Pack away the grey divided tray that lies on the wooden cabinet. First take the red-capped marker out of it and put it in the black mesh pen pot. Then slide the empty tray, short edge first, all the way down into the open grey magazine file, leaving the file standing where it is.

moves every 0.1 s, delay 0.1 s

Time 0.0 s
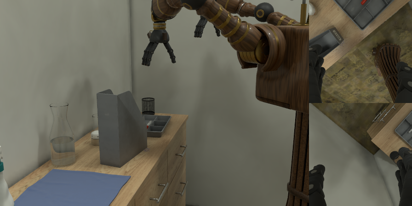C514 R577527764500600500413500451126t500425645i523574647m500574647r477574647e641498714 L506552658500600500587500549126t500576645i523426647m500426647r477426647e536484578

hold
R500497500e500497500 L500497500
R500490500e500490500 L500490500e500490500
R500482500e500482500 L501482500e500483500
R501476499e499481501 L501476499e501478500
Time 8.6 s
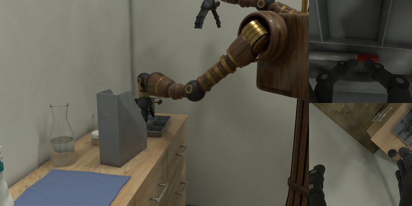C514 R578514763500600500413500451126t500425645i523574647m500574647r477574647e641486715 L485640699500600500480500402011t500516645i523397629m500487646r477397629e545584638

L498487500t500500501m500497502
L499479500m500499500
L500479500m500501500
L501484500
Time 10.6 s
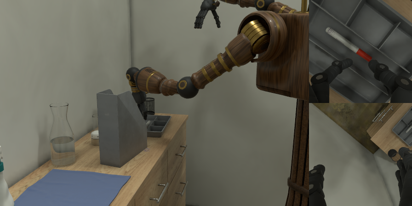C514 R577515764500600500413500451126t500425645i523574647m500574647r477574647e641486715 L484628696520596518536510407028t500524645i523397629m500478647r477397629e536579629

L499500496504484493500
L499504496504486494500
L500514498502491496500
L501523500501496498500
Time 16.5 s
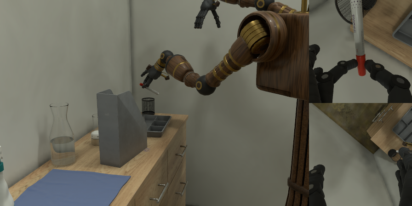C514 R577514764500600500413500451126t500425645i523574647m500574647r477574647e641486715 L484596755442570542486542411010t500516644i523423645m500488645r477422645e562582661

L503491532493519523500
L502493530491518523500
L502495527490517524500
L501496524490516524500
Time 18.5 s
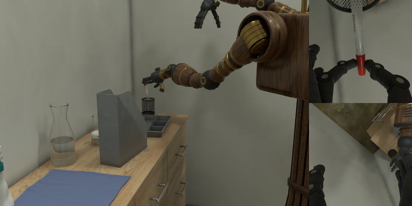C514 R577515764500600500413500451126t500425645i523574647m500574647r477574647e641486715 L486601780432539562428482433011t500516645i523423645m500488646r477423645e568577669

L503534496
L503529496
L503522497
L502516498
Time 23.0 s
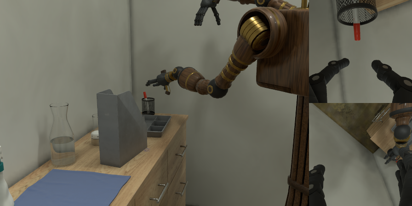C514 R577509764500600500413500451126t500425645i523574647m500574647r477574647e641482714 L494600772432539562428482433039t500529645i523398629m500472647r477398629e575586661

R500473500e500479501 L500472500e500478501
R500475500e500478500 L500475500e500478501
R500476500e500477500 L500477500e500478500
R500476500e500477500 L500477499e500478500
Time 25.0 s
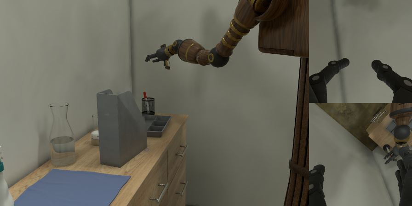C514 R577473764500600500413500451126t500425645i523574647m500574647r477574647e641444715 L494564772432539562428482433039t500529645i523398629m500472647r477398629e575549661

Lt500514504i500507506m500486503r500508506
Lt500526504i500518512m500470503r500518512
Lt500538501i500523515m500465501r500525515
Lt500535497i500522512m500467497r500521512
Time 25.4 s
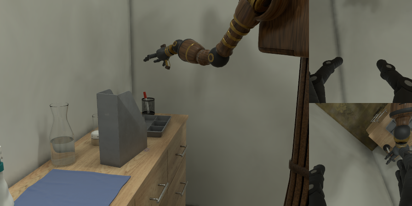C514 R577473764500600500413500451126t500425645i523574647m500574647r477574647e641445715 L494564772432539562428482433073t500544649i523408637m500453650r477408637e575549661

Lt500524496m500479496
Lt500513497
Lt500507498
hold
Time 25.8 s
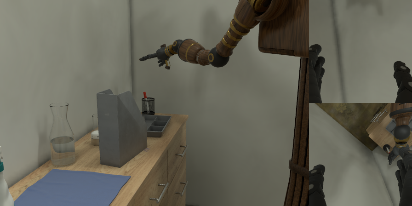C514 R577473764500600500413500451126t500425645i523574647m500574647r477574647e641445715 L494564772432539562428482433126t500572646i523425646m500427647r477425646e575549661

hold
L503505496500499499500t500493499i500509500m500508500r500509500
L505512491500497497500t500488500i500512500m500512500r500513500
L508522485501494493500i500512500m500512500r500512500
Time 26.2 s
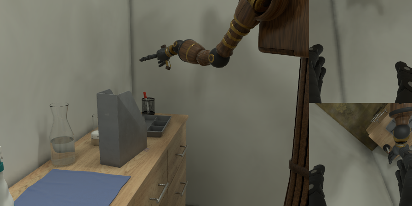C514 R577473764500600500413500451126t500425645i523574647m500574647r477574647e641445715 L495566771432540562428482432123t500572645i523431647m500431647r477430647e576549660

L511530480502492491500t500491500i500511500m500511500r500511500
L514539474502490489500t500493500i500511500m500511500r500512500
L516545470502488487500t500494500i500511500m500511500r500512500
L518547468502487486500t500494499i500511500m500511500r500512500
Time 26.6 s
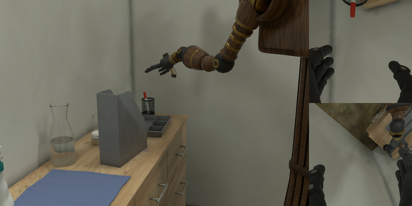C514 R577473764500600500413500451126t500425645i523574647m500574647r477574647e641445715 L500581761431549554436495423098t500561646i523445647m500445647r477445647e580554655

L518547467503487486500t500493499i500511500m500511500r500512500
L517547467503487486500t500492499i500512500m500511500r500512500
L517547467502487487500t500491500i500512500m500512500r500512500
L517547468502487487500t500490500i500512500m500512500r500512500
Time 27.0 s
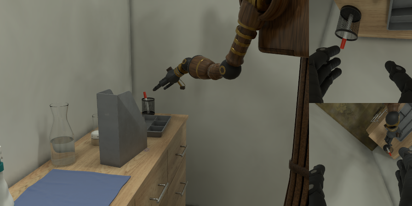C514 R577473764500600500413500451126t500425645i523574647m500574647r477574647e641445715 L508602746433561543453510412078t500553645i523458647m500458647r477459647e586561647

L517547469501487487500t500490500i500512500m500512500r500512500
L515541472501488489500t500490500i500512500m500512500r500512500
L512534477501490491500t500490500i500512500m500511500r500510500
L508525483500493493500t500488500i500506500m500506500r500505500
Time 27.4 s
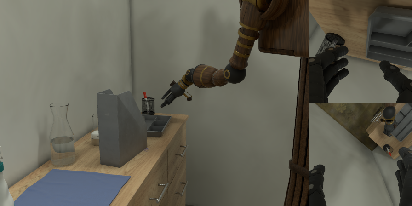C514 R577473764500600500413500451126t500425645i523574647m500574647r477574647e641445715 L515622733438572532473519406054t500543645i523472647m500472647r477473647e590565641

L505516489500495495500t500488500i500505500m500505500r500504500
L503507495t500488500
Li500501500m500501500r500501500
Lt500493498i500504499m500504499r500504499
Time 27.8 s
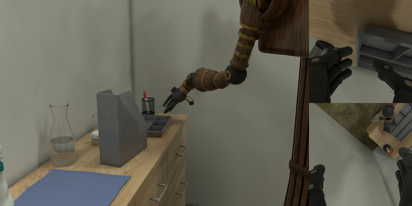C514 R577473764500600500413500451126t500425645i523574647m500574647r477574647e641445715 L517628729441575529480521404035t500531645i523478647m500478647r477478647e591565639

Lt500497500i500500499m500500499r500501500
L500500500t500495499i500502499m500502499r500502499
L498505502t500498500i500499500m500499500r500499500
L495511504t500496499i500502500m500502500r500501500
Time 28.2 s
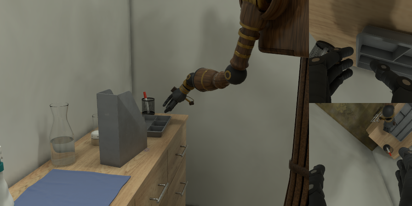C514 R577473764500600500413500451126t500425645i523574647m500574647r477574647e641445715 L517628730441575529480521404029t500525644i523479646m500479646r477480646e591565639

L493518507t500492497i500504499m500504499r500504499
L492522508t500499500i500500501m500500501r500500501
L492520508i500498501m500498501r500498501
L494517506t500500502i500502501m500502501r500502501
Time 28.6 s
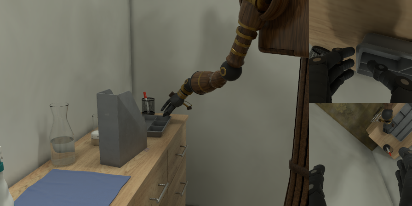C514 R577473764500600500413500451126t500425645i523574647m500574647r477574647e641445715 L513636733440575529480520404023t500521643i523481646m500481646r477481646e587562644

L496512504t500498501i500505500m500505500r500505500
L497507502t500497501
L499503501t500496501i500505500m500505500r500506500
Lt500496500i500505500m500505500r500505500
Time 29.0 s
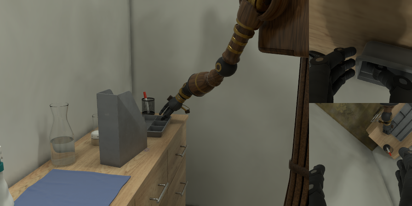C514 R577473764500600500413500451126t500425645i523574647m500574647r477574647e641445715 L511641734440575529480521404019t500520645i523484647m500484647r477484647e582558650

Lt500495500i500505500m500505500r500505500
Lt500494500i500505500m500505500r500506500
Lt500495500i500505500m500506500r500501500
L500500499t500495500i500505500m500506500
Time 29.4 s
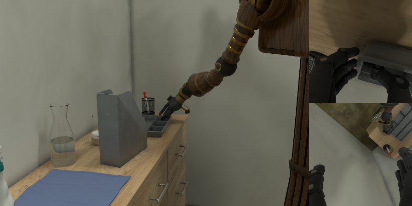C514 R577473764500600500413500451126t500425645i523574647m500574647r477574647e641445715 L511641735441575529480521404009t500515645i523489647m500489647r477489647e582558650

Lt500495500i500505500m500506500
Lt500499500i500501500m500502499r500502499
Lt500490495i500505497m500507496r500508497
Lt500480489i500509495m500512493r500514494
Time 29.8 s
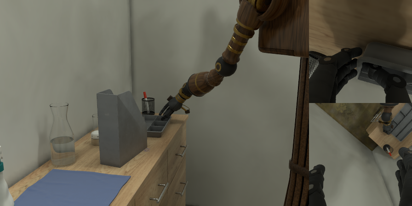C514 R577473764500600500413500451126t500425645i523574647m500574647r477574647e641445715 L511641734441575529480521404003t500512645i523494647m500491648r477488647e582558650

Lt500473484i500513493m500517492r500517493
Lt500475485i500510495m500516492
L500497500502499500500m500516492
L500492500503499499500
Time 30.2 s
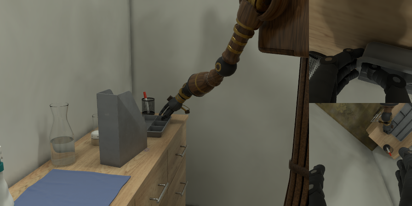C514 R577473764500600500413500451126t500425645i523574647m500574647r477574647e641445715 L511641734440575529479521404000t500510644i523499644m500493647r477491646e582558650

L499484499506499498500
L499474499509499498500
L499465497512499498500
L498456497516498497500
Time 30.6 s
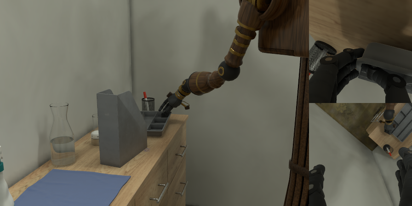C514 R577473764500600500413500451126t500425645i523574647m500574647r477574647e641445715 L511633734441573536481531407000t500510644i523499644m500493647r477491646e584562644

L497451495518497498500
L496450494518496498500
L496451493518495499500
L496453493518494500500
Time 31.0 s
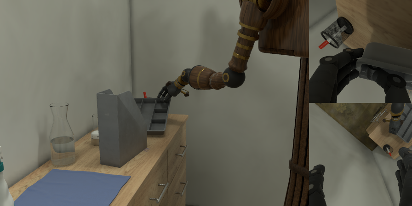C514 R577473764500600500413500451126t500425645i523574647m500574647r477574647e641445715 L510612732441563551487555417000t500510644i523498644m500493646r477492646e587567630

L495457491517493501500
L495460489517492502500
L495465487516491503500
L495469486516490504500i500511495r500512495
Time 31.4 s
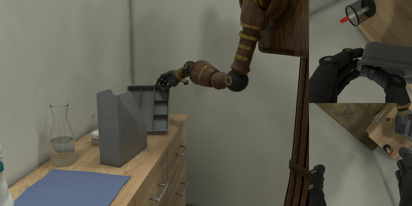C514 R577473764500600500413500451126t500425645i523574647m500574647r477574647e641445715 L508594728434548559494574433000t500510644i523497644m500494646r477493645e588570620

L495471484515490504500
L495472483514490505500
L495470481513489505500i500513494m500514493r500510496
L495466479513488506500
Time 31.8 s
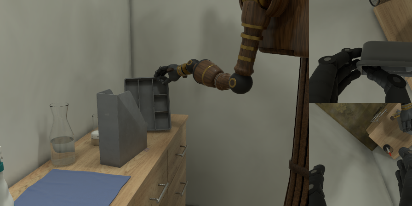C514 R577473764500600500413500451126t500425645i523574647m500574647r477574647e641445715 L505581721423531556499587451000t500510644i523495645m500495646r477495645e591571614

L495462477511488506500i500516492r500507497
L496459476510487506500
L496457475510486507500
L495456474510486507500
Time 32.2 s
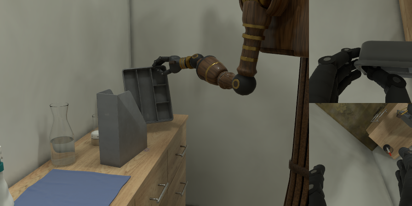C514 R577473764500600500413500451126t500425645i523574647m500574647r477574647e641445715 L502564710412515545499594467000t500510644i523495645m500495646r477496645e594571610

L495456474509486506500
L495457473508485506500
L495457472506484505500
L495457471504484504500i500517491r500506498
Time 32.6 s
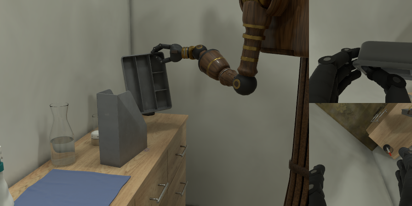C514 R577473764500600500413500451126t500425645i523574647m500574647r477574647e641445715 L500545698404503527497598480000t500509644i523495645m500494646r477496645e595572611

L495458470502483503500
L495459469501482502500
L494460468500481502500
L493463467500481502500
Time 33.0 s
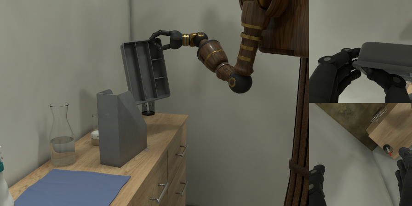C514 R577473764500600500413500451126t500425645i523574647m500574647r477574647e641445715 L498527684400499502498599483000t500509643i523496645m500494646r477495645e591571616

L493469468500483501500
L494475471500485501500
L495482477499488500500
L496489484499492500500
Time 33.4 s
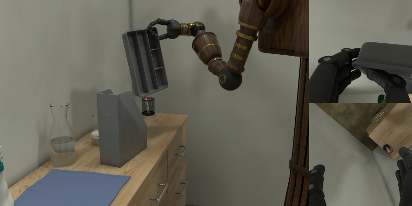C514 R577473764500600500413500451126t500425645i523574647m500574647r477574647e641445715 L495515671402497479501599484000t500509643i523496645m500494646r477495645e581568620

L498494490499496500500
L500497496t500477487i500517491r500506498
hold
hold
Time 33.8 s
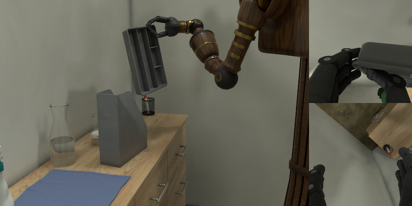C514 R577473764500600500413500451126t500425645i523574647m500574647r477574647e641445715 L494513667404498473502599484000t500509643i523496645m500494646r477495645e577567620

hold
L497499499499498501500i500518490r500505498
L492500498499497503500
L485501497499496504500
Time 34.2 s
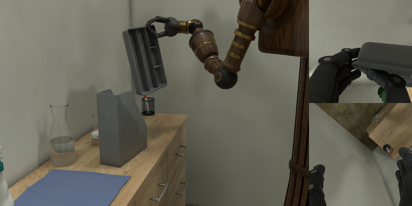C514 R577473764500600500413500451126t500425645i523574647m500574647r477574647e641445715 L493513667404497472501599484000t500509643i523496645m500494646r477495646e576567620

L480502495499496504500
L479505489499496504500
L480509483499496504500
L483512476499497503500
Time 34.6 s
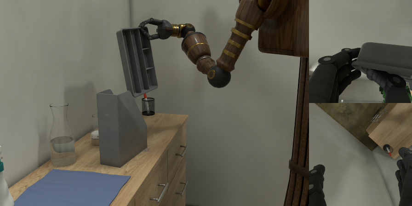C514 R577473764500600500413500451126t500425645i523574647m500574647r477574647e641445715 L484515663406491466496598483000t500509643i523496644m500494646r477495646e568564616

L486515470500499502500
L487517468
L488518468
L488517470
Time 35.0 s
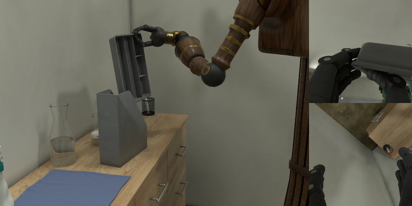C514 R577473764500600500413500451126t500425645i523574647m500574647r477574647e641445715 L478522651407488465494598483000t500509643i523496644m500494647r477495646e559560598

L489516474
L492512482
L496507489
L499502495i500518489m500515492r500505498
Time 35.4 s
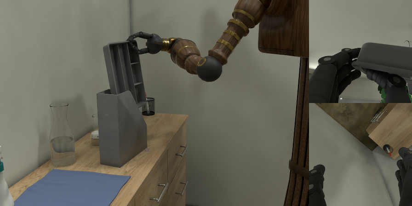C514 R577473763500600500413500451126t500425645i523574647m500574647r477574647e641445715 L473529641407488465494598483000t500509643i523496644m500494647r477495646e553551581

L500499498
hold
hold
hold
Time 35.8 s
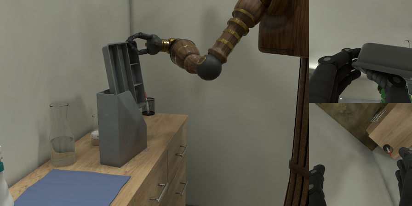C514 R577473764500600500413500451126t500425645i523574647m500574647r477574647e641445715 L473529640407489465494598483000t500509643i523496644m500494647r477495646e552550579

hold
hold
L502500500
hold
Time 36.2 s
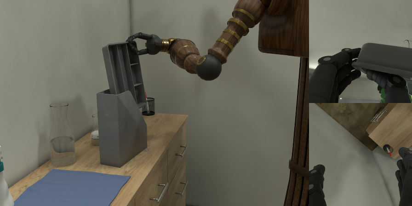C514 R577473764500600500413500451126t500425645i523574647m500574647r477574647e641445715 L473529640407489464494598483000t500509643i523496644m500494647r477495646e552550580

L501499499
L500498499499500501500
hold
L500501498
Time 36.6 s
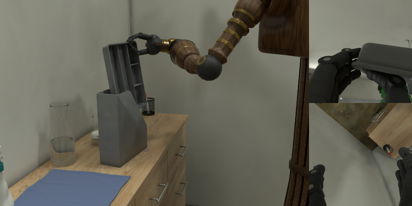C514 R577473764500600500413500451126t500425645i523574647m500574647r477574647e641445715 L473530640407488464494598483000t500509643i523496644m500494647r477495646e552550579

L498504494
L495508488
L492514481499499500500
L491518478
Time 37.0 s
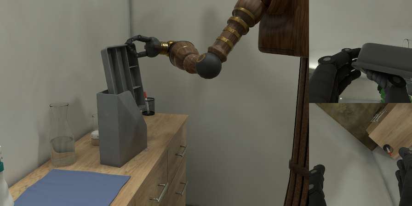C514 R577473764500600500413500451126t500425645i523574647m500574647r477574647e641445715 L471533636407488464494598483000t500509643i523496644m500494647r477495646e551548576

L492519478
L494519483
L497519490t500478488i500519489m500516492r500504499
L500520495
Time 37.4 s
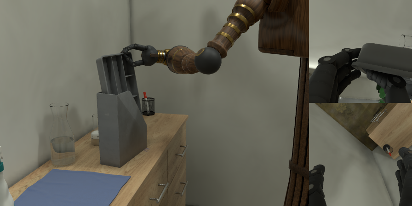C514 R577473763500600500413500451126t500425645i523574647m500574647r477574647e641445715 L468542628408488464494598482000t500509643i523496644m500494647r477495646e549542568

L502520498
L503521499
L502521499
L502523499500500501500
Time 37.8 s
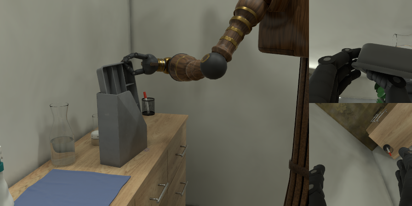C514 R577473764500600500413500451126t500425645i523574647m500574647r477574647e641445715 L468551627408488464494598482000t500509643i523497644m500494647r477495646e555547569

L503526498500500502500
L505528498
L505530499500500502500
L504528499500500502500
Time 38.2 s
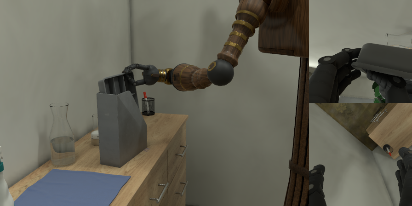C514 R577473764500600500413500451126t500425645i523574647m500574647r477574647e641445715 L470563626408486463492598483000t500509643i523497644m500494647r477495646e562554573

L504525498500501502500
L503519498
L502514498500500501500
L501508500
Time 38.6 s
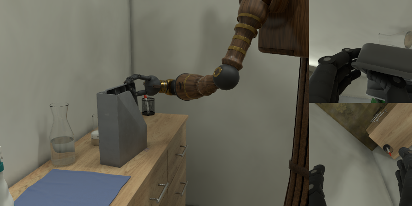C514 R577473764500600500413500451126t500425645i523574647m500574647r477574647e641445715 L471574626408485464490598484000t500509643i523497644m500494647r477495646e568559577

L501505500
L501502499
L501501499m500517491r500504498
hold
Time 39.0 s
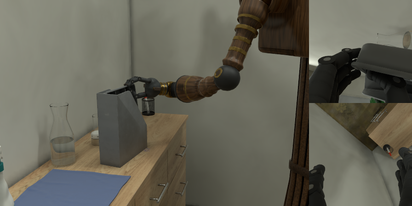C514 R577473764500600500413500451126t500425645i523574647m500574647r477574647e641445715 L471576626408484463489598484000t500509643i523496644m500493647r477495646e569560578

hold
L500501500500500500500t500484492i500515491m500513493r500504498
Lt500494498i500505498m500505498r500501500
Lt500501500i500499500m500499500r500499500
Lt500502500i500498500m500498500r500498500
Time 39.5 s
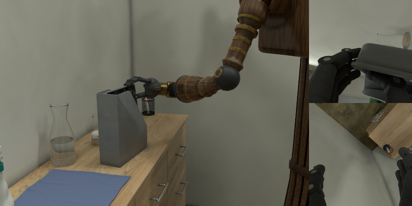C514 R577473764500600500413500451126t500425645i523574647m500574647r477574647e641445715 L471576626408484463489598485000t500509643i523496644m500493647r477494646e569560578

Lt500504500i500497500m500498499r500497500
Lt500504500i500497500m500497499r500495500
L501500500t500511501i500490501m500490499r500487501
Lt500508501m500489499r500486500
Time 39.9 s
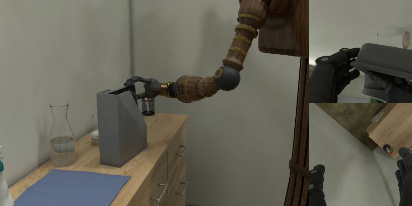C514 R577473764500600500413500451126t500425645i523574647m500574647r477574647e641445715 L471576626408484463489598484006t500512644i523492645m500489647r477492646e569560578

Li500492501m500492499r500491500
Lt500502500i500495501m500498500r500497500
Lt500502500i500496501m500499500r500499500
L503499501
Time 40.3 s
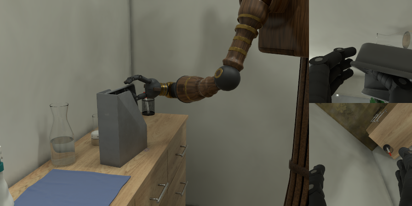C514 R577473764500600500413500451126t500425645i523574647m500574647r477574647e641445715 L471576626408484463489598484023t500520645i523483646m500480646r477480646e569560578

L507499502
L513498505
L518496507t500505500i500495500m500496500r500496500
L522492509t500513500i500487500m500488500r500487500
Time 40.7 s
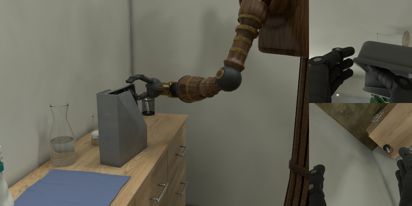C514 R577473764500600500413500451126t500425645i523574647m500574647r477574647e641445715 L474576627408484463489598484024t500521645i523481646m500479646r477480646e571561578

L525487510t500513500i500487500m500488500
L528480511
L529475511r500496500
L530475511
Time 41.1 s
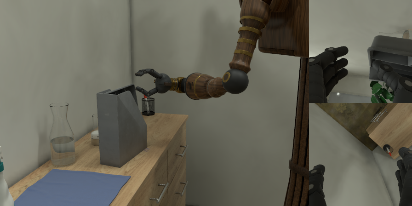C514 R577473764500600500413500451126t500425645i523574647m500574647r477574647e641445715 L485570632408484464490598484046t500532645i523469647m500469646r477468646e578563578

L529477511
L523483509
L515489506
L507495503
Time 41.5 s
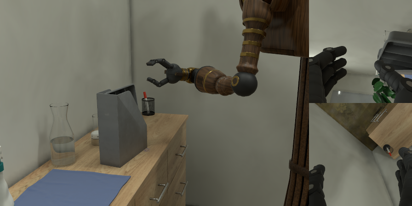C514 R578473764500600500413500451126t500425645i523574647m500574647r477574647e641445715 L497561636408485463490598484050t500535645i523467647m500467646r477467646e587566580

hold
L500500499
hold
hold
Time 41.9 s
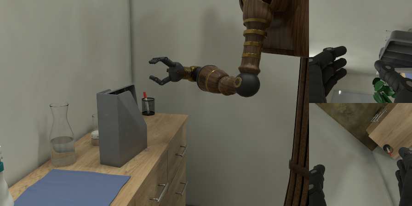C514 R577473764500600500413500451126t500425645i523574647m500574647r477574647e641445715 L499559637408484463489598484050t500535645i523467647m500467646r477467646e589567581

hold
hold
hold
hold
